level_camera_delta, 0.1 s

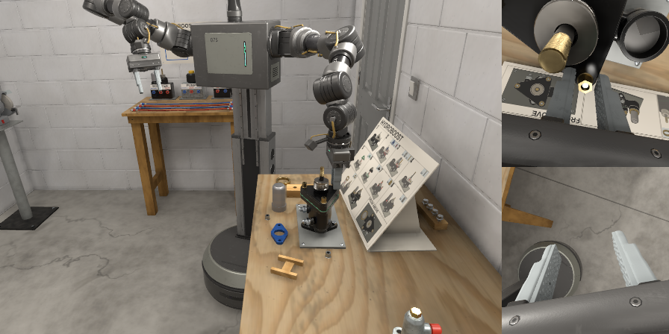R -367 245 1263, 20 90 -38, -88 0 -47, 56. L 238 483 943, 1 100 0, 2 0 100, 22. Base. Camera 630, -1 41 91, 100 3 0

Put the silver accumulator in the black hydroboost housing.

R500500500 L500494501500499500506 B500500500
